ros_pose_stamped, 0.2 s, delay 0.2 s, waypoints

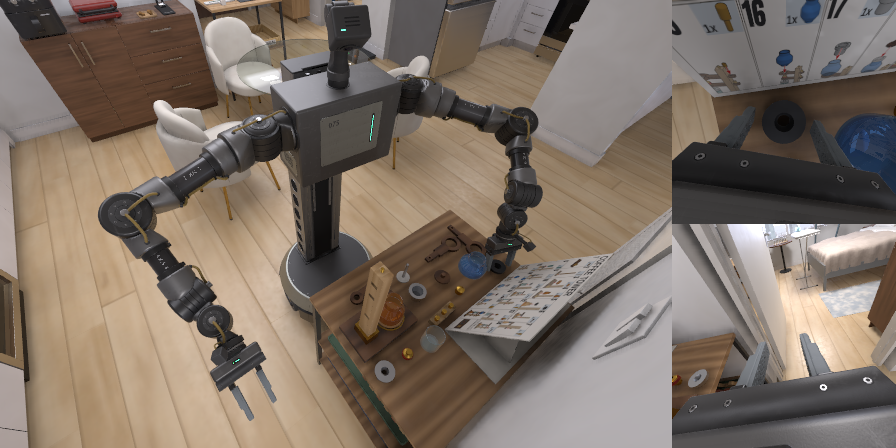R 617 -531 191, 94 10 -33, 10 -99 0, 44. L 603 363 23, 32 -10 -94, -28 -96 0, 77. Base. Camera 795 -466 953, -54 34 -77, 52 86 2
right_pose: {position: {x: 0.6172, y: -0.5310, z: 0.1908}, orientation: {x: -0.815, y: -0.042, z: -0.577, w: 0.029}}
right_gripper: {position: 0.0439}
left_pose: {position: {x: 0.6030, y: 0.3630, z: 0.0231}, orientation: {x: 0.975, y: -0.141, z: 0.167, w: 0.026}}
left_gripper: {position: 0.0775}
base: {forward: 0.0000, left: 0.0000, turn_left: 0.000}

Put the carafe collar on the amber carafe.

right_pose: {position: {x: 0.6176, y: -0.5306, z: 0.1906}, orientation: {x: -0.815, y: -0.044, z: -0.576, w: 0.031}}
left_pose: {position: {x: 0.6030, y: 0.3628, z: 0.0210}, orientation: {x: 0.974, y: -0.143, z: 0.174, w: 0.024}}
left_gripper: {position: 0.0515}
base: {forward: -0.0001, left: 0.0000, turn_left: 0.001}
